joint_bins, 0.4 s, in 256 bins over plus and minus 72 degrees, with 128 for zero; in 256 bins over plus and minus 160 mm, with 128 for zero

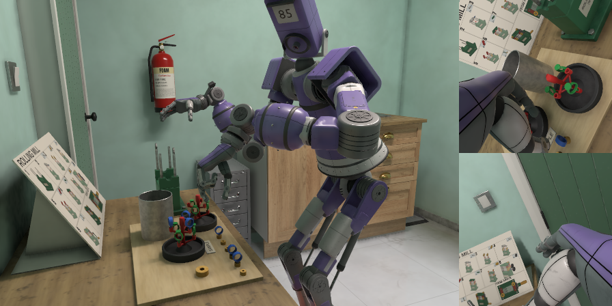R joints 47 5 25 130 40 -88 41, 527 -214 1079, 47 74 -49, 88 -45 16, 96, tips 15 -12 123, 21 106 124, 4 106 125, -13 107 122. L joints 73 62 -54 120 39 -79 24, 504 282 915, 4 40 -92, -94 32 10, 21, tips 15 -21 124, 15 -71 125, 6 -44 74, -10 -40 66. Torso joints 426. Base. Camera 707 1115 1224, -28 -94 -22, -96 29 -3

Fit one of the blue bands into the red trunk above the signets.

128 128 128 128 128 128 128 255 128 128 128 128 128 128 128 128 128 128 128 128 119 120 119 123 96 117 158 58 128 128 128 128 128 128 128 128 128 128 128 128 129 128 128 128
